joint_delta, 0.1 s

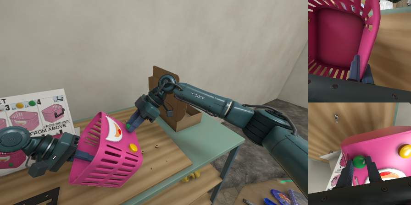R joints 81 24 -72 79 -67 72 -50, 503 27 196, -14 70 -71, -98 -19 1, 28. L joints 64 68 -69 115 109 -54 -133, 425 165 123, 13 -70 -71, -14 69 -71, 2. Torso joints 378. Base. Camera 120 -12 502, 87 -12 -48, -13 -99 0

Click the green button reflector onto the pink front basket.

R498497498500497496501473 L498501501500504502497498 B500500500
